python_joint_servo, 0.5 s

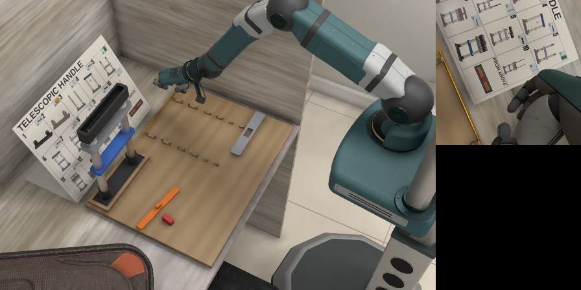R joints -2 63 86 -17 -27, 740 19 124, 24 -27 -93, 91 40 12, 10, tips 17 29 107, 18 65 107, 6 43 74. Torso joints 744. Base. Camera -82 989 1456, 34 -51 -79, -83 -56 1
arm.servo_j([-0.031, 1.108, 1.503, -0.304, -0.478])
arm.gripper.move(0.010)
arm.move_thumb(0.017, 0.029, 0.107)
arm.move_index(0.018, 0.065, 0.107)
arm.move_middle(0.006, 0.043, 0.074)
torso.move(0.744)
base.move(0.000, 0.000, 0.000)

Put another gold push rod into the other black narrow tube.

arm.servo_j([0.095, 1.380, 1.035, 0.044, -0.298])
